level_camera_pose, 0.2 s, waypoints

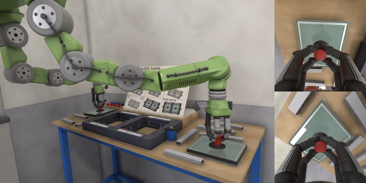R 276 299 667, 0 100 0, -8 0 100, 0, tips 19 -7 146, 18 6 146, -18 6 145, -18 -6 146. L -281 292 1287, 0 100 0, 76 0 -65, 1, tips 19 10 145, 18 -8 146, -18 -6 145, -18 6 145. Base. Camera 351, -1 16 99, 100 7 0
R569575417500600500492500600000t500500500i500500500m500500500r500500500 L430573572500600500576500435001t500500500i500500500m500500500r500500500 B500500500

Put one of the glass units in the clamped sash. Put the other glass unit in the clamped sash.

R569574417500600500492500600000t499512494i500482491m500483491r500518491 L430567571500600500576500435000t499489495i501517492m500515492r500484493
